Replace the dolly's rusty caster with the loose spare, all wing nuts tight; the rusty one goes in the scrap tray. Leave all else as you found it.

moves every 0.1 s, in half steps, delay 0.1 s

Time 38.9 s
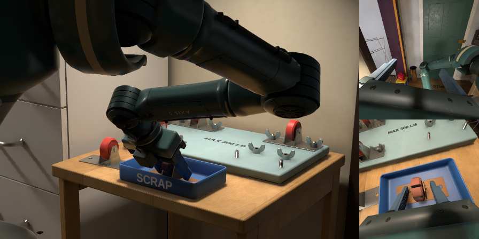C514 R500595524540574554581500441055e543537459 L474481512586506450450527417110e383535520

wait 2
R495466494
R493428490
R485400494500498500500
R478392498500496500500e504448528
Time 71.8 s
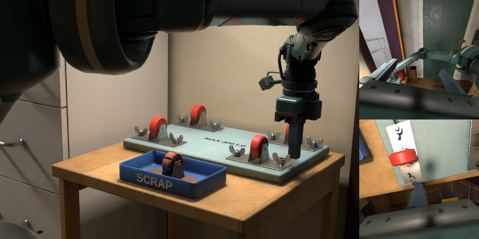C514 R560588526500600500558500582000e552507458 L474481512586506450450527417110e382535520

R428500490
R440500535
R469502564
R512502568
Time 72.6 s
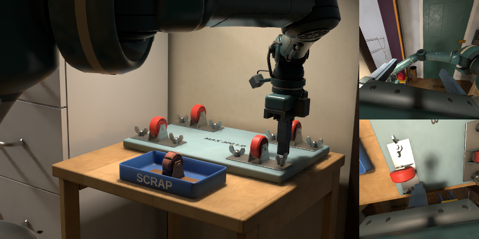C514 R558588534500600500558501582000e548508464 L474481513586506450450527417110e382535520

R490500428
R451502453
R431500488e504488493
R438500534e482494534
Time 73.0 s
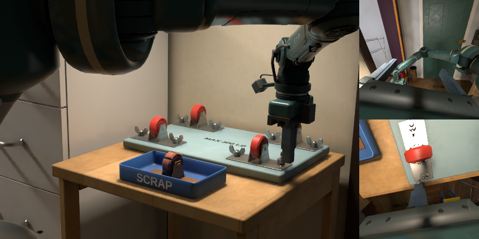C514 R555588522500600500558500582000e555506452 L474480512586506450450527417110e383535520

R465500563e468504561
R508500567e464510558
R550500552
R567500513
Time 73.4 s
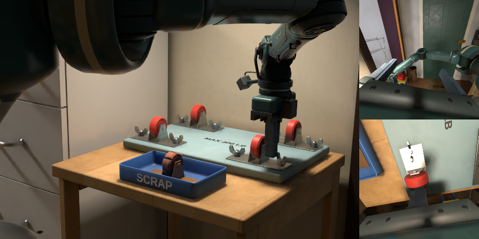C514 R551588534500600499558500582000e550506462 L474480512586506450450527417110e383535520

R563502470
R535500437
R494500427
R452502451
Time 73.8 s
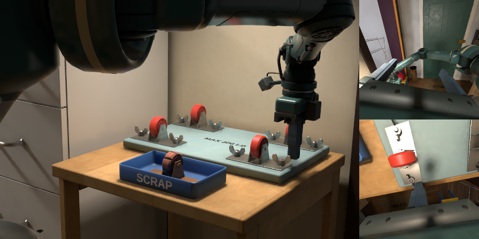C514 R560588525500600500558500582000e554506454 L474481513586506450450527417110e382535520

R432502484
R437500530
R463500562
R507500569
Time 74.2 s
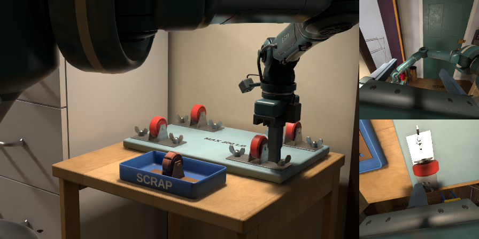C514 R549588527500600500558500582000e554505455 L474480512586506450450527417110e382535520

R547500553
R566500515
R565502471
R536500440
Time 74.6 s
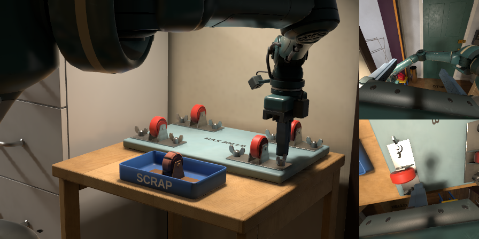C514 R558588534500600499558501582000e548509464 L474481513586506450450527417110e382535520

R496500428
R456500452e525478457
R439498482
R453482503500490500500
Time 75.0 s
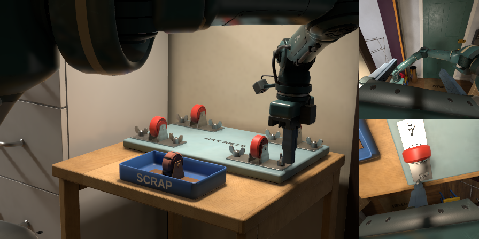C514 R554588523501600500558500582000e555505453 L474481512586506450450527417110e383535520

R480472505499482502500
R498476501499486502500
R501492498
hold
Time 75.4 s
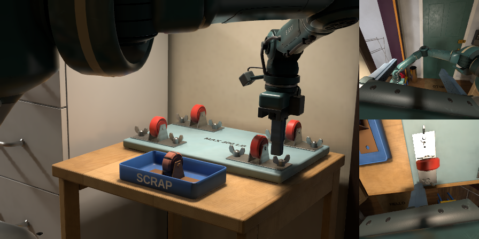C514 R551584523500600500550500586000e555504452 L474480512586506450450527417110e383535520

hold
R508500515500468500524
R517500526502432501500
R517504526502410501500
R513508518502404499500
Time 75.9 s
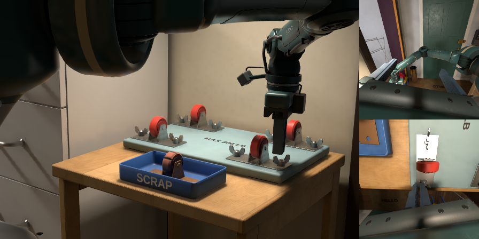C514 R553584527500600500520500598015e553505456 L474481512586506450450527417110e383535520

R507518510501410498500
R503526503501424498500
R499528502500454500500
R500522500
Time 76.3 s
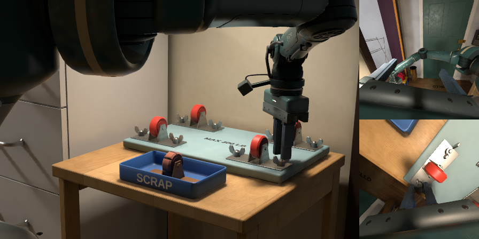C514 R555588529500600500465500594024e552508458 L474481512586506450450527417110e383535520

R500516500
R502508501500500500476
hold
R500500500
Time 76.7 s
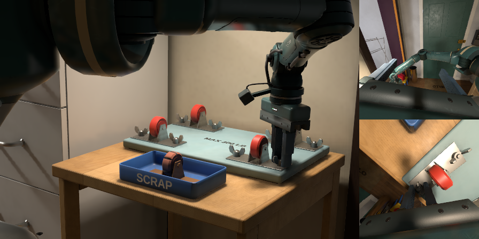C514 R555591529500600500458500591019e552510458 L474481512586506450450527417110e383535520

hold
R500500500502508501500e501490498
R500500500500542500500
R500500500500578500500
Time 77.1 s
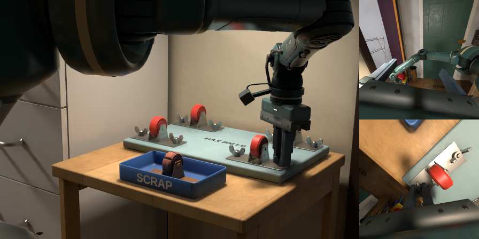C514 R555591529500600500460500592015e552509458 L474480512586506450450527417110e383535520

R500500500500596500500
R500500500498600499500
R499500502498600499500
R499500502499602502500
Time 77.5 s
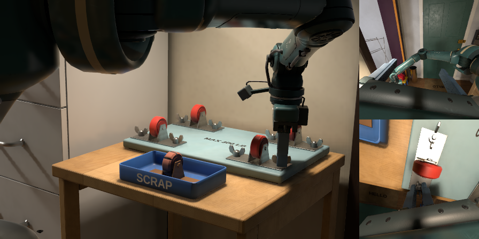C514 R555591528500600500523500597015e552508459 L474481512586506450450527417110e382535520

R499500502500602500500
R500500500500598500500e500490500
R499500502500584500500
R500500500500566500500
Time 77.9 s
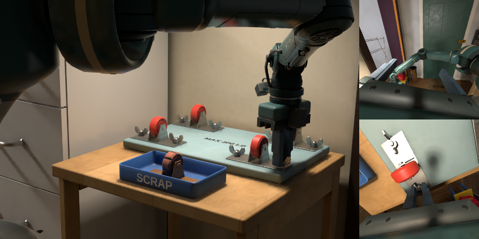C514 R555591529500600500582500557014e551507459 L474480512586506450450527417110e382535520

R500500500500540500500
hold
hold
hold
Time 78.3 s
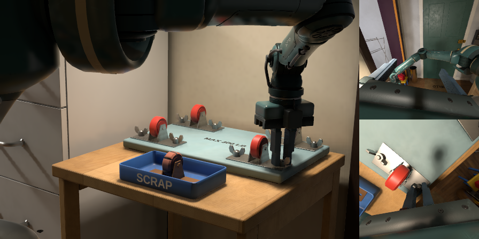C514 R555591529500600500595500532015e551507459 L474481512586506450450527417110e382535520

R500498500500486500515
R500494500502468501540
R499470502507478504500
R499446504516498509500
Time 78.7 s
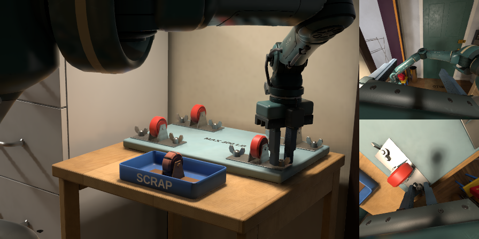C514 R554589529499600502588500547034e552506457 L474481513586506450450527417110e382535520

R494430505527512514500
R489424501537518517500
R482422489544520519500
R474424474547520518500
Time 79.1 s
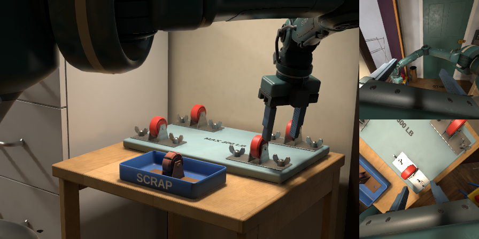C514 R552573528489595529593500536055e559502439 L474481513586506450450527417110e382535520

R469436464546518515500
R464448458544518515500
R467458461538514513500
R472466467531512509500
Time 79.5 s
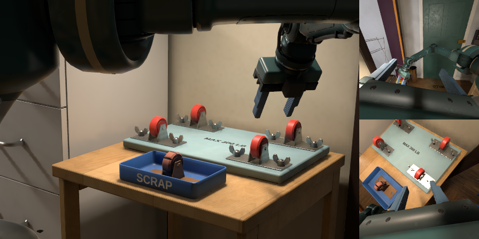C514 R546561520486580559597500524055e562504414 L474480512586506450450527417110e382535520

R483480480517506505500
R493494494
hold
R499502502500500500500
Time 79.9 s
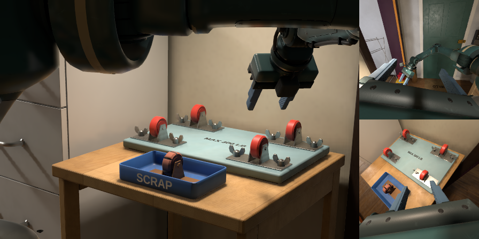C514 R543558518486574565598500521055e561505408 L474480512586506450450527417110e382535520

hold
hold
hold
hold
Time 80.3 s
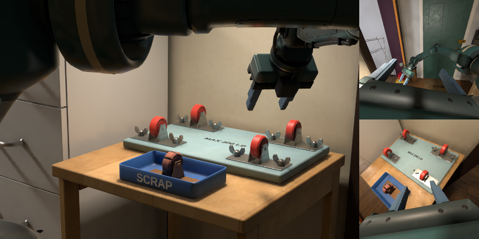C514 R543559518486574566598500521055e561505408 L474480512586506450450527417110e382535520

hold
hold
hold
hold
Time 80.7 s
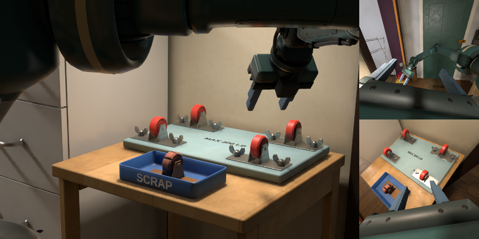C514 R543559518486574565598500521055e561505408 L474481512586506450450527417110e382535520

hold
hold
hold
hold
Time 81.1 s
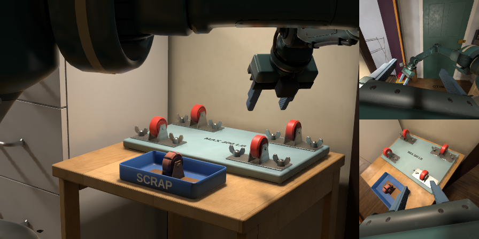C514 R543559518486574565598500521055e561505408 L474481512586506450450527417110e382535520

done
